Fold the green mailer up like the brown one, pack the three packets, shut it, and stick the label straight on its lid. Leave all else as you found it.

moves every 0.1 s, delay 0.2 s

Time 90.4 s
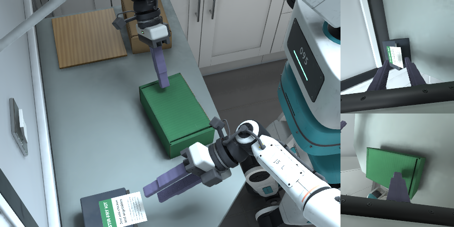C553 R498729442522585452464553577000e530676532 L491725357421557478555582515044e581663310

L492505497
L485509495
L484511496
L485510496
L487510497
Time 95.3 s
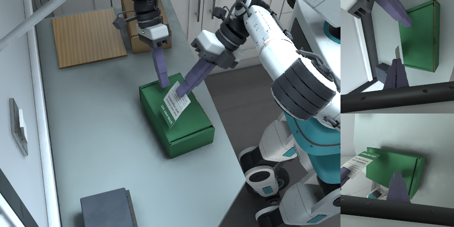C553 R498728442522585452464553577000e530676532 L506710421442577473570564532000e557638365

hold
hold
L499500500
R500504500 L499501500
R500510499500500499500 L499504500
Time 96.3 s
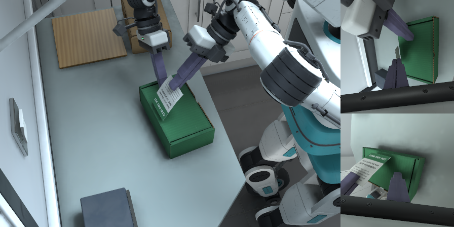C553 R498734441522585452464553577000e530679532 L503713428442577473570564532000e554641374

L508515503
L510513504
L510514505
L509515505
L507516504
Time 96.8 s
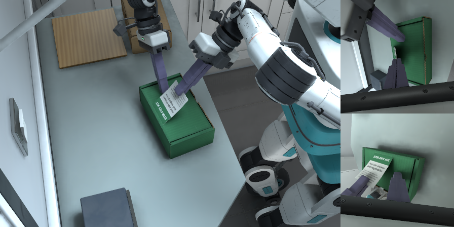C553 R498734441522585451464553576000e530679532 L507721429441577473569564532000e553643377

L506517502
L504518501e498504508
L502514501500500500514
hold
L500502500
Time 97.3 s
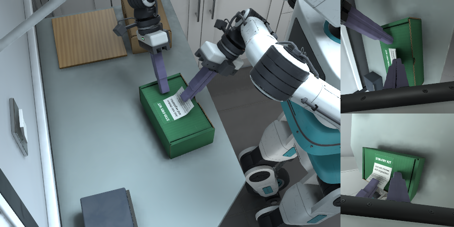C553 R498734441522585451464553576000e530679532 L511730431441576473569564532000e551646381

hold
hold
hold
hold
L508499504
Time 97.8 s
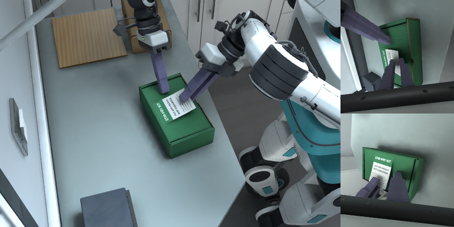C553 R498734441522584451464553576000e530679532 L511731431441576473569564532014e551646382

L515496507500500500497
L510489505
L498484499
L477490490
L459500482500500500497
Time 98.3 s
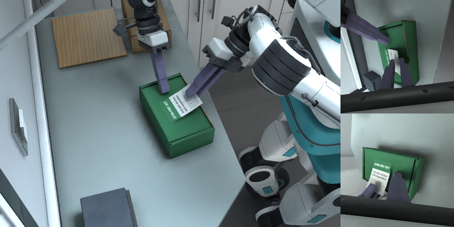C553 R498734441522584451464554576000e530679532 L515727433441576473569565532011e552645383

L451506478e493509480
L454509480500500500497e493510484
L471515488e493511492
L490519496
L508514504
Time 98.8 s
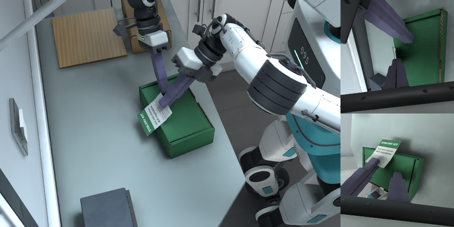C553 R498734441522585451464553576000e530679532 L494729423442577473569564532000e549648374

L520508508
L527507512
L528507513
L528507512
L529508513e503497512
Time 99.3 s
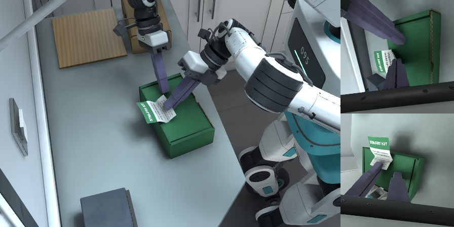C553 R498734441522585451464553577000e530679532 L500732426440575472567566532002e548649377

L529509513
L528509512501501495507
L519508508501501495500
L510508504
hold
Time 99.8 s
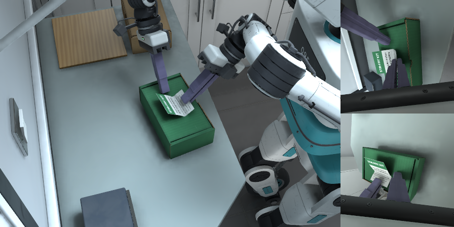C553 R498734441522585451464553576000e530679532 L512732432439574472567567532003e550647384

L504506501501500497507
L503505501
hold
hold
R500493500 L503490501500501497490
R500480501501500500510 L504476498500501497510
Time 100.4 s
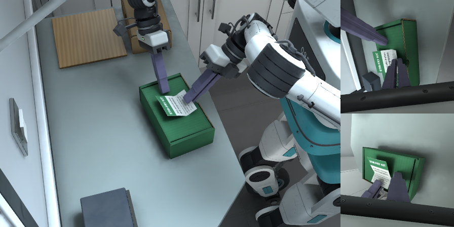C553 R498734441522585451464553577000e530679532 L513733432440575473568566532005e550648384

R497469506500500500509 L506470487500500498509
R494469514500500500525 L510473476500499500526
R489475524e506490506 L513479467e512483466
R485481532500500500540e507492508 L514483462500500500540e514485461
R484483536500500500528 L515485460500500499529e515488459
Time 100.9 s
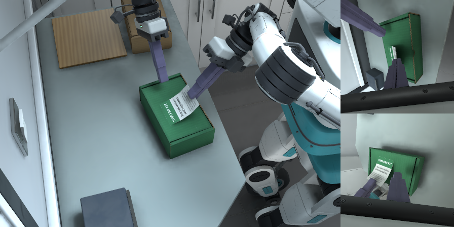C553 R496723444522585452464553577000e530675532 L516722427441576473569564532001e553642376

R484484537500500500524 L515485460500500499528
R484484536 L515485460
R485486533 L514486462499499500500
R491491520 L509492477
R497497507 L503498492
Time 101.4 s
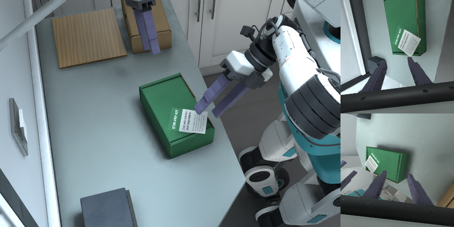C553 R487713463522585452464553577060e534672536 L524713406441577474570564532059e563636352

hold
hold
hold
hold
R505507488500500500460 L498507502500507499480
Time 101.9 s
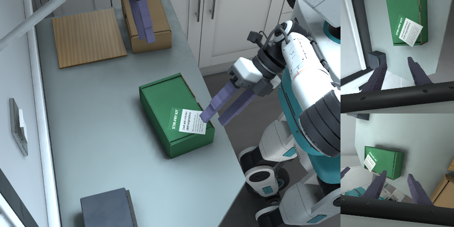C553 R485711468522585452464553577060e534672536 L527711400442577473570564532059e566636346

R511513476500500500460 L497515504500515499474
R513515471500500500460 L497518503500517499500
R512514472500500500460e498500497 L497517504500517498481
R512514472500500500467 L497517505501518498500
R513514472 L498517504501518499500
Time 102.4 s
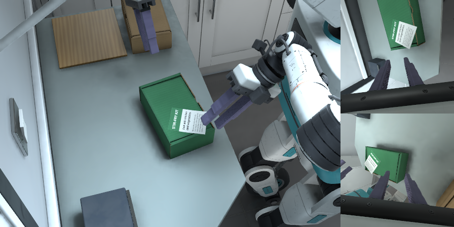C553 R489715460522585452464553577032e533674536 L526716401439577483575563520033e565640341

R513514472 L498517504500517499500e503516479
R512515474 L497518504500516499500e504516480
R509521480 L498521503500513499500
R506524485 L499522502500509499500
R503516493 L499514502500505499500
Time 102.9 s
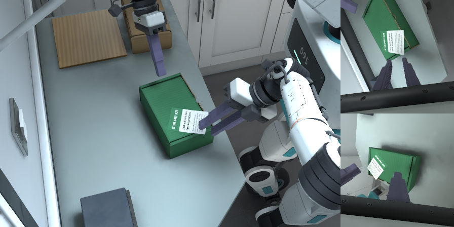C553 R496723445522585452464553577000e531674533 L524725403439579504579561495030e566650329

L500505501
hold
hold
R500505499 L498502500
R500511499 L496504500
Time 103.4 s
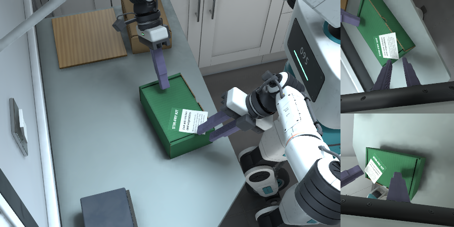C553 R498730441522585452464553577000e530677532 L524732404441580509579560488030e565654326

R501514500 L495505501
R500513500 L495505501
R500508500 L494503501
L492502501
L493501501
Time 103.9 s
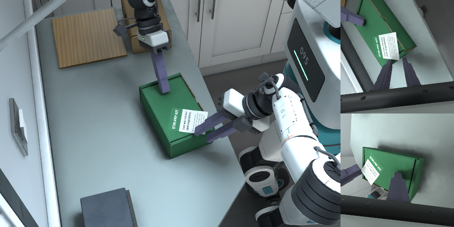C553 R498734441522585452464553577000e530679532 L522734404440580509579560488030e564656327

hold
L498497501
L498495501
L498493501
L498493501
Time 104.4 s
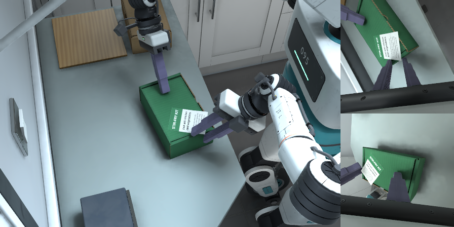C553 R498734441522585452464553577000e530679532 L520734404441580509579560488030e563656327

hold
L499499500501500500500
hold
hold
hold
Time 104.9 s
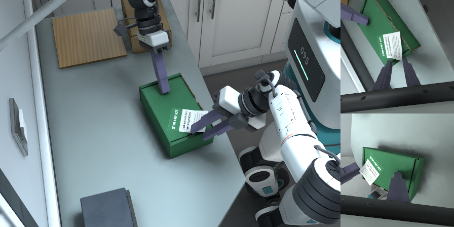C553 R498734441522585451464553577000e530679532 L520731405440580509579560488030e564655327

L499499500
L498497500
L496496500
L496496501
hold
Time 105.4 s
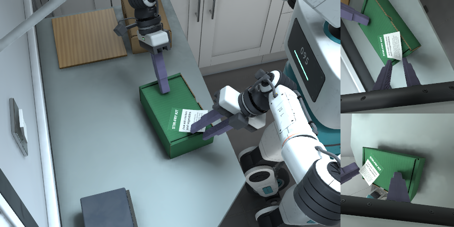C553 R498734441522585451464553577000e530679532 L519731405441580509579560488030e565655326

hold
L500501505
L501501510
L501500512
L501500512
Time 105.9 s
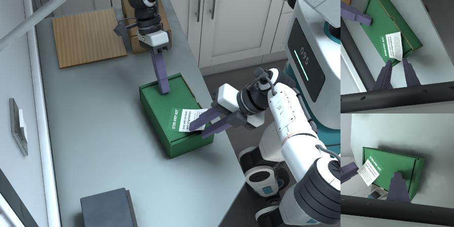C553 R498734441522585452464553577000e530679532 L519730406440580510579560488030e564655327

L500500513e493494515
L500500513
L500500514
R500507499500500499500 L499500514
L498501511
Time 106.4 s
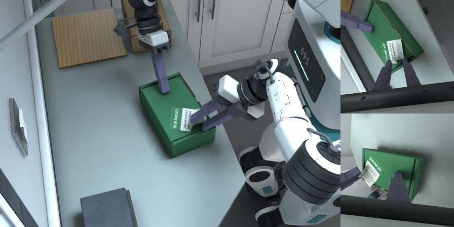C553 R498734442522585452464553577000e530679532 L520729412441580508579560488030e560652335

L497501507501501501496
L497501505502501501500
L497501504502500501496
L499501500501500500496
hold
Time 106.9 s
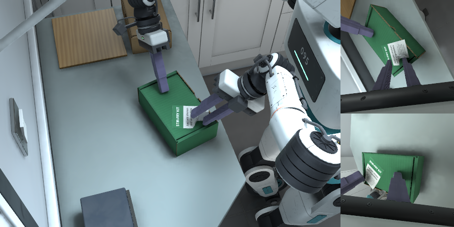C553 R497734442522585452464553577000e530679532 L520729416441580509579560487027e558651338

L499500500500500500496
L499500500
R502506498 L500500500500500500496
hold
L499500499500500500496
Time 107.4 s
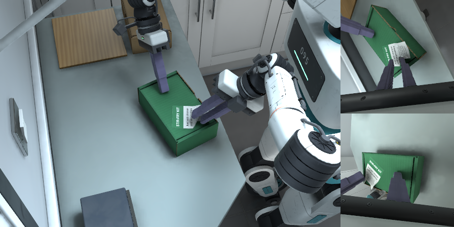C553 R497734442522585451464553577000e530679533 L520730416440580509579560488019e558652338

hold
L499500500500500500497
L500500500
L500500500500500500497
hold
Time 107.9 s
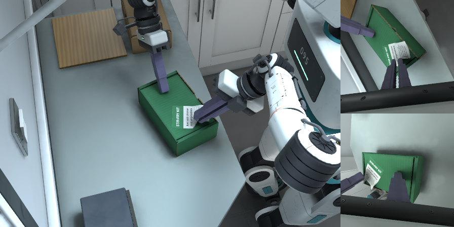C553 R497734442522585452464553577000e530679533 L520729416440580509579560488006e558652338

hold
hold
hold
L499500491
L499498482
L499497479
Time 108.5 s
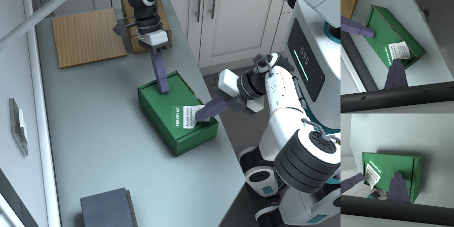C553 R497734442522585451464553577000e530679533 L520729415440580509579560488000e558651338

L500498480500500500514
L506499484500499500500
L513498489500498500530
L517498495500497500500
L516499499500497499500e501490506
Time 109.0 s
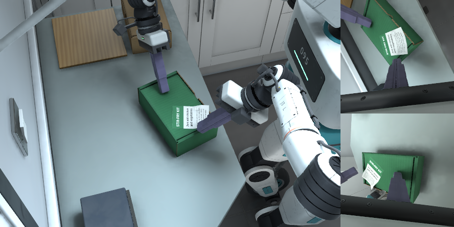C553 R497734442522585451464553577000e530679533 L522728406440580509579561488010e564653328

L510500500
hold
L500501500
hold
hold
hold
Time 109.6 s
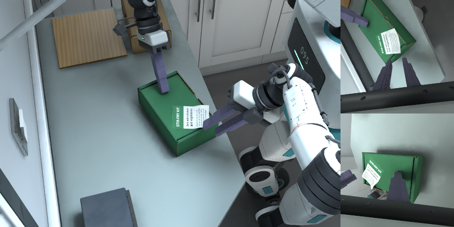C553 R497734442522585451464553577000e530679533 L527727405440580507579560491030e565650329

R502503499501498499500 L501500500503495496500
R501500500501497499500 L501500500507489492500
R501497500500497500500 L500500501508486491500
R501494500500497500500 L501500501508486491497
R500492501500496500500 L501499502508487491500
R499492501500496500500 L500499501508487491500
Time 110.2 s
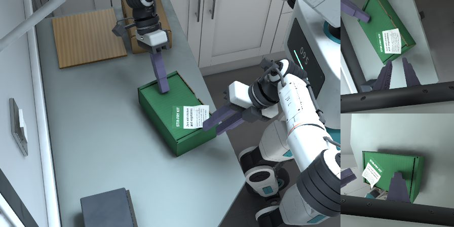C553 R498733442524585453462553576000e529679532 L528728405447585506585553507030e565651329

R501493500500497500500 L500500501508486490500
R503493499500497500500 L501500502507486490496
R506495498 L501500502507487491500
R508498497 L500500501508487491500
R509499497 L500499501508486491500
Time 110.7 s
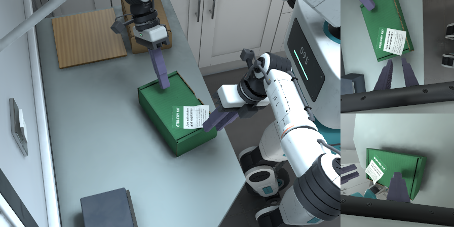C553 R498729442527585454457553573000e528678530 L528727406461592507587534536026e564653328

R509500496e502496502 L501499502508486491500e502502497
R508501496 L501500502508487491500
R509501496 L500500501508487491497
R509500497 L500500501508487491500
R509500497 L500500501508487491500
